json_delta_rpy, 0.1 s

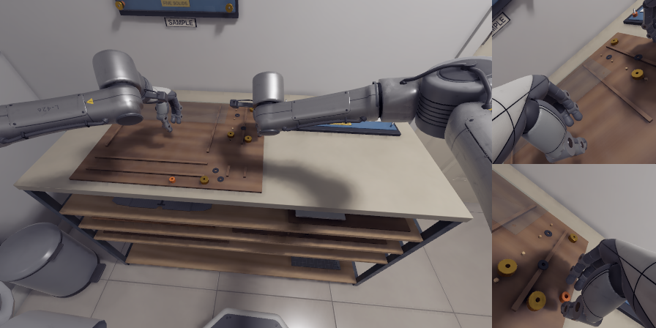R 719 25 43, 0 0 -100, 100 1 0, 26, tips 15 30 134, 26 72 135, 7 71 135, -11 43 71. L 641 296 102, 0 0 -100, -100 10 0, 26, tips 15 -30 134, 26 -71 135, 7 -72 135, -11 -43 71. Base. Camera 134 10 514, 66 7 -75, 11 -99 0

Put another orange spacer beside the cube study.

{"right": {"position": {"x": 0.3, "y": -0.3, "z": -3.5}, "grip": 0.19, "thumb": {"thumb_x": 1.0, "thumb_y": 3.0, "thumb_z": 0.0}, "index": {"index_x": 0.0, "index_y": -3.7, "index_z": -0.5}, "middle": {"middle_x": 0.0, "middle_y": -4.0, "middle_z": 0.0}}}
